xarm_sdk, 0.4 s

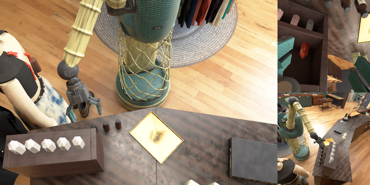R 739 -481 272, 62 13 -78, -4 99 14, 112. Camera 1169 -373 1351, -41 12 -90, 22 98 3
arm.set_servo_cartesian([739.4, -480.8, 272.1, 170.0, 38.1, 175.9])
arm.set_gripper_position(849)

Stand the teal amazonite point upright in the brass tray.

arm.set_servo_cartesian([704.4, -571.4, 272.9, 177.4, 39.8, 173.4])
arm.set_gripper_position(850)
